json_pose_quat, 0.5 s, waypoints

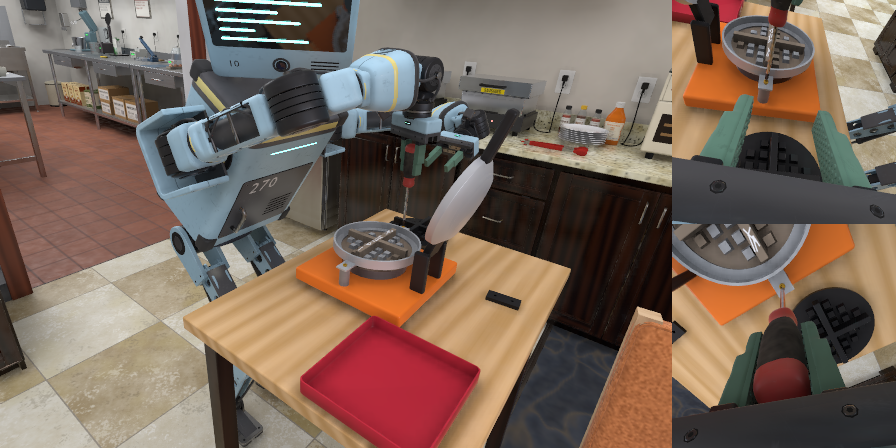R 463 88 241, 0 3 -100, -95 30 1, 29. L 456 261 213, -8 -92 -39, -100 9 -1, 50. Base. Camera 877 -756 520, -54 73 -42, 79 61 5
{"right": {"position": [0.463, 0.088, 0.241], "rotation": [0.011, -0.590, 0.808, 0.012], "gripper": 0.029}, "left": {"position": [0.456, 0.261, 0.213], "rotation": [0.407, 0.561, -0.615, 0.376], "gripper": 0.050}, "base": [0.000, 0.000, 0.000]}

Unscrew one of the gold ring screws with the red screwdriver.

{"right": {"position": [0.464, 0.087, 0.242], "rotation": [0.015, -0.036, 0.999, 0.008], "gripper": 0.000}}
